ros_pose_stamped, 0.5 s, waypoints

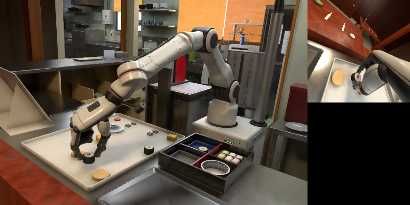R 828 -111 996, -7 -16 -98, 91 -41 1, 18, tips 21 39 176, 21 94 178, 9 62 94, -14 59 84, -31 58 76. Base. Camera 1295 524 1407, -75 -60 -28, -64 77 5
pose: {position: {x: 0.8283, y: -0.1110, z: 0.9963}, orientation: {x: 0.837, y: 0.540, z: -0.072, w: 0.050}}
gripper: {position: 0.0178}
thumb: {thumb_x: 0.0212, thumb_y: 0.0389, thumb_z: 0.1764}
index: {index_x: 0.0212, index_y: 0.0937, index_z: 0.1780}
middle: {middle_x: 0.0093, middle_y: 0.0623, middle_z: 0.0942}
ring: {ring_x: -0.0144, ring_y: 0.0593, ring_z: 0.0840}
little: {little_x: -0.0309, little_y: 0.0583, little_z: 0.0763}
base: {forward: 0.0000, left: 0.0000, turn_left: 0.000}

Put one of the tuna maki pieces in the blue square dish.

pose: {position: {x: 0.6628, y: -0.0272, z: 1.0306}, orientation: {x: 0.849, y: 0.519, z: -0.053, w: 0.085}}
gripper: {position: 0.0024}
thumb: {thumb_x: 0.0220, thumb_y: 0.0444, thumb_z: 0.1749}
index: {index_x: 0.0216, index_y: 0.0888, index_z: 0.1770}
middle: {middle_x: 0.0092, middle_y: 0.0624, middle_z: 0.0941}
ring: {ring_x: -0.0147, ring_y: 0.0596, ring_z: 0.0837}
little: {little_x: -0.0303, little_y: 0.0582, little_z: 0.0762}
